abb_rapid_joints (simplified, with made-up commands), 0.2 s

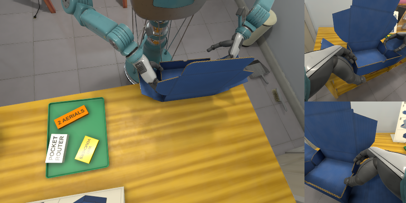R joints 13 36 -21 118 45 -53 52, 460 -129 896, 1 71 -71, 100 -6 -5, 63, tips 17 8 125, 21 86 125, 5 85 125. L joints 16 53 -35 124 54 -43 57, 400 123 898, -14 -71 -69, -99 9 10, 62, tips 15 -9 125, 21 -86 125, 4 -86 125. Torso joints 318. Base. Camera 719 -303 1449, -28 19 -94, 23 97 12
T_ROB_R: MoveAbsJ [13.1,35.7,-20.9,117.5,45.4,-53.2,51.6], v10, fine, tool0;
T_ROB_R: g_MoveTo 63.2;
T_ROB_R: Set_thumb [17.1,7.6,124.6];
T_ROB_R: Set_index [21.1,86.4,125.2];
T_ROB_R: Set_middle [5.1,85.2,125.1];
T_ROB_L: MoveAbsJ [16.4,52.7,-34.5,123.9,54.1,-42.5,57.4], v10, fine, tool0;
T_ROB_L: g_MoveTo 62.2;
T_ROB_L: Set_thumb [15.0,-8.6,124.7];
T_ROB_L: Set_index [21.5,-86.1,125.1];
T_ROB_L: Set_middle [3.9,-85.5,125.1];
Set_torso [318.4];
Set_base [0.0,0.0,0.0];

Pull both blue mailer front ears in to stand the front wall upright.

T_ROB_R: MoveAbsJ [13.2,35.6,-21.0,116.7,45.3,-53.7,51.7], v30, fine, tool0;
T_ROB_R: g_MoveTo 65.6;
T_ROB_R: Set_thumb [15.3,8.5,124.2];
T_ROB_R: Set_index [17.2,86.9,125.0];
T_ROB_R: Set_middle [5.0,90.4,125.8];
T_ROB_L: MoveAbsJ [16.5,52.5,-34.7,123.6,54.1,-42.8,57.5], v20, fine, tool0;
T_ROB_L: g_MoveTo 62.8;
T_ROB_L: Set_thumb [15.2,-8.5,124.6];
T_ROB_L: Set_index [19.4,-85.7,125.1];
T_ROB_L: Set_middle [4.1,-86.3,126.0];
Set_base [0.0,-0.1,0.0];
